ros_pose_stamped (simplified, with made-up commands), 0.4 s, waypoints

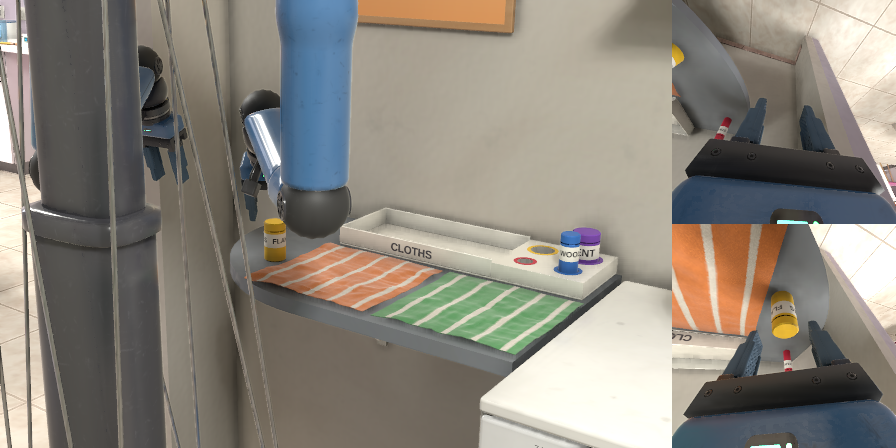R 381 53 95, 40 18 -90, -41 91 0, 66. L 376 289 136, 31 1 -95, 0 100 0, 48. Base. Camera -963 -854 569, 83 48 -29, 50 -86 1
right_pose: {position: {x: 0.3815, y: 0.0530, z: 0.0947}, orientation: {x: -0.206, y: 0.952, z: 0.048, w: 0.222}}
right_gripper: {position: 0.0660}
left_pose: {position: {x: 0.3756, y: 0.2890, z: 0.1356}, orientation: {x: -0.001, y: 0.988, z: 0.003, w: 0.156}}
left_gripper: {position: 0.0482}
base: {forward: 0.0000, left: 0.0000, turn_left: 0.000}

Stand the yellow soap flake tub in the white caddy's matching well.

right_pose: {position: {x: 0.3950, y: 0.0596, z: 0.0604}, orientation: {x: -0.206, y: 0.952, z: 0.049, w: 0.222}}
left_pose: {position: {x: 0.3760, y: 0.2891, z: 0.1354}, orientation: {x: -0.001, y: 0.988, z: 0.003, w: 0.155}}
base: {forward: -0.0002, left: -0.0001, turn_left: 0.000}
